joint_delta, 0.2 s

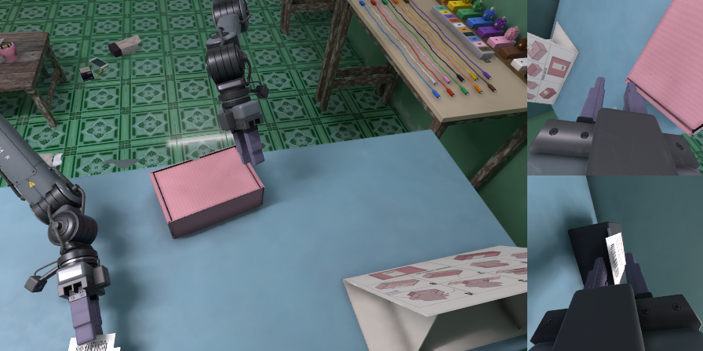R joints 36 26 -74 46 40 -18 -19, 718 -341 80, 96 -20 -17, 16 -8 98, 30. L joints 15 10 -32 101 4 -73 -53, 581 89 167, 63 -7 -77, -77 -14 -62, 32. Torso joints 497. Base. Camera 984 -196 748, -48 38 -79, 56 82 6

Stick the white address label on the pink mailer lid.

R500501500501500500500471 B500500500
